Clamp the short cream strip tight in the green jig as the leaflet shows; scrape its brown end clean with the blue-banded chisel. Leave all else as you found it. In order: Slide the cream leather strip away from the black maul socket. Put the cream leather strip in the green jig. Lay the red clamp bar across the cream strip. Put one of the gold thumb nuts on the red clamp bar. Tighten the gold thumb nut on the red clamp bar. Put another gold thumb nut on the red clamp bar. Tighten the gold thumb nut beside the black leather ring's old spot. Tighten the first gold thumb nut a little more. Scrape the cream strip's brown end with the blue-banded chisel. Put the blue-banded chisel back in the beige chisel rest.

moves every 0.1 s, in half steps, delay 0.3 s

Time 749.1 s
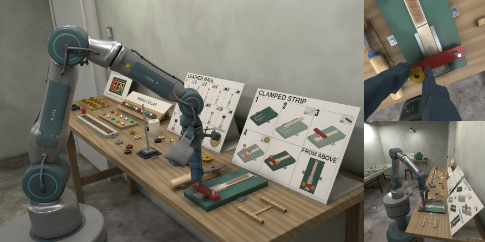C517 R499637529500600500487500401027e419522519

R497504501
R497502501
R498502499
R498504499
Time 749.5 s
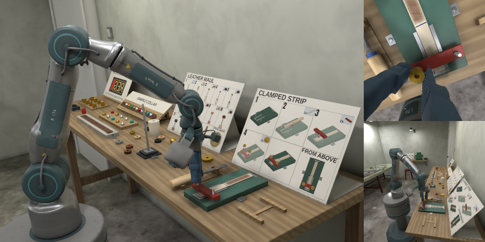C517 R499639528500600500487500401027e420522519

R498504499
R496504501
R496504501
R498504499
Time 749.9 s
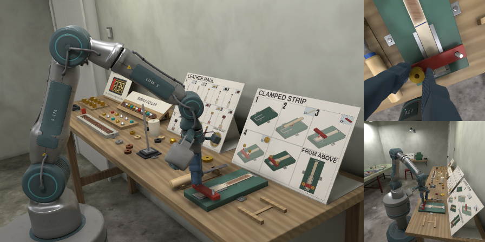C517 R499640528500600500487500401027e420522519

R498502499
R498502499
R497504501
R498504499
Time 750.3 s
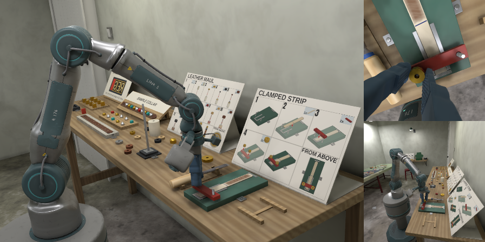C517 R499641528500600500487500401027e421522519

R498504499
hold
R498498499
hold
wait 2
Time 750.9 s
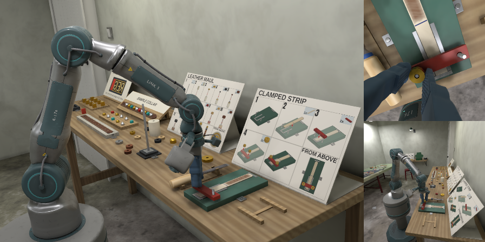C517 R499642528500600500487500401027e421523519

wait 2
R494498500500522500500
R491498501500550500500
R489498503500578500500
R488498505500600500500
R489498507500610500500
R491498510502610501500
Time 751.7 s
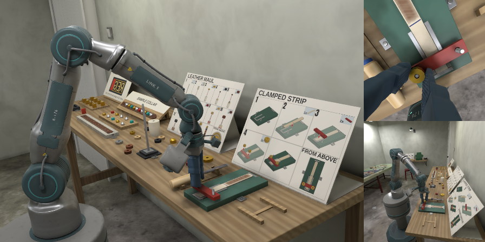C517 R498642529500600500455500411027e420522519

R493498510502610501500
R494498511502612501500
R496498511502612501500
R499498510502610501500
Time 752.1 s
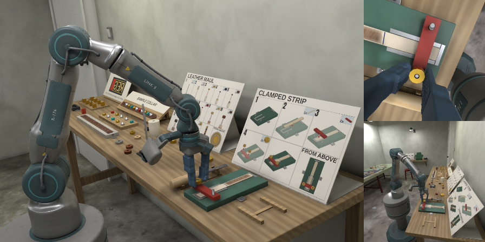C517 R496642531500600499404500473027e419522520

R501498509502610501500
R504498508502612501500
R506498506500612500500
R507498504501612498500
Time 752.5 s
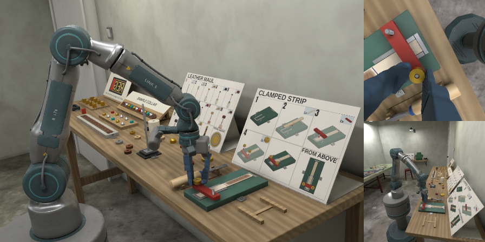C517 R497642534500600499415500553027e420522521

R508498502501612498500
R509498499501612498500
R508498496500612500500
R506498494500610500500
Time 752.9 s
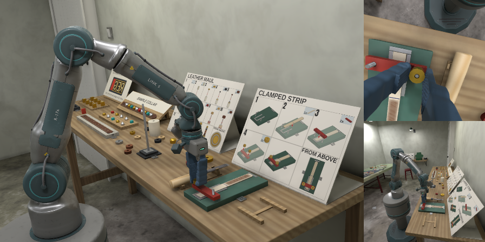C517 R499642535500600500483500598027e422523522

R507498492500610500500
R505498491500612500500
R502498488500612500500
R500498487498610499500
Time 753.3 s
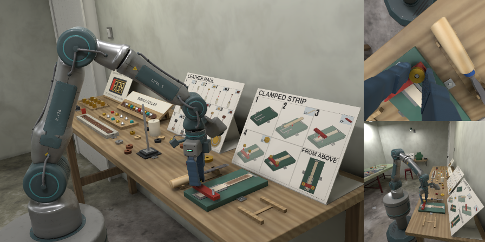C517 R501642535499600500553500585027e424524521

R498498487498610499500
R496498486498612499500
R494498487499612502500
R491498489499610502500
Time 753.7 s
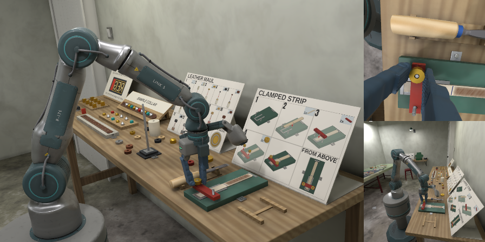C517 R503642532500600501598500518027e424524521

R488498490499610502500
R488498492499608502500
R487498494499588502500
R490498497499562502500
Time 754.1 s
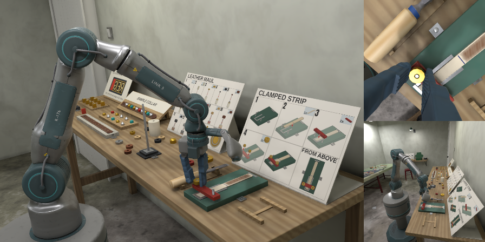C517 R502642529500600501573500431027e423523520

R492498498499534502500
hold
hold
hold
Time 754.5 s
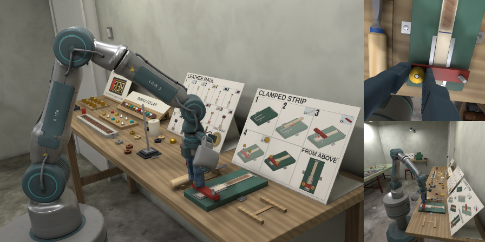C517 R500642529500600500531500405027e422523519

R499498497500492500510
R502498494500482500509
R504498495500460500500
R508498501500436500500
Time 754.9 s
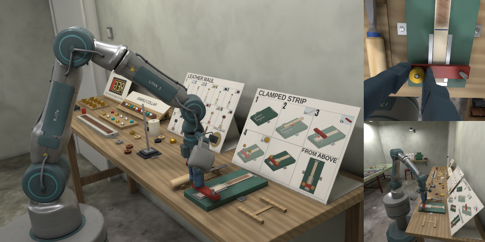C517 R500642529500600500532500405027e423523519

R510498509499414497500
R508498513499398497500
R506496514499390497500
R504496514499390497500
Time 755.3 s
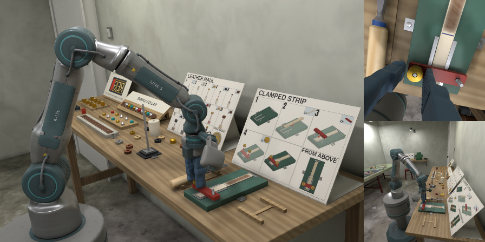C517 R502642528500600500563500422036e424524520

R500498515501390496500
R497498516501390496500
R493496517501390498500
R489496515501390498500
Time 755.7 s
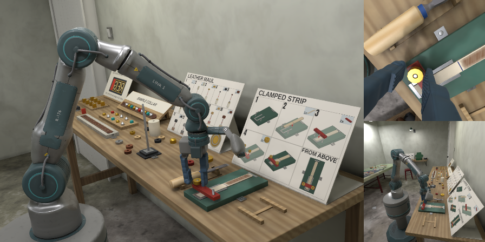C517 R504642531501600499600499492036e424524521

R488498513503390499500
R486498510503390499500
R483496507503390499500
R482496505503390499500
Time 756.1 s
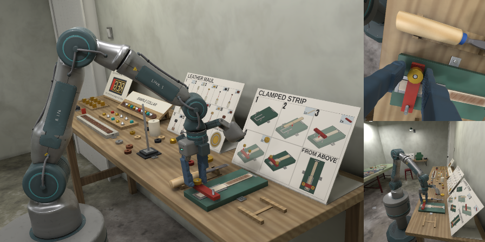C517 R502642535502600502573497568036e423523521

R481496500502390501500
R482498496501390503500
R483498495501390503500
R483498493502388501500
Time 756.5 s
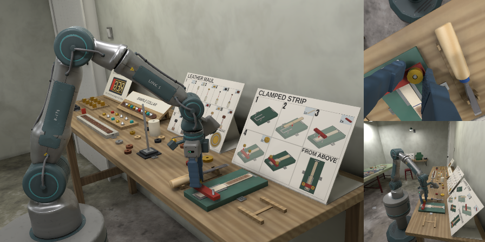C517 R499642536500600504489496599036e422523521

R485498489501388503500
R486498485501390503500
R493498483501390503500
R495496484499390502500
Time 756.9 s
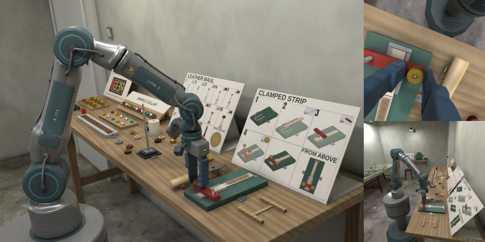C517 R496642534495600503419494558036e422523521

R497498484499390502500
R501498484497390501500
R505496485497390501500
R509496486497390501500
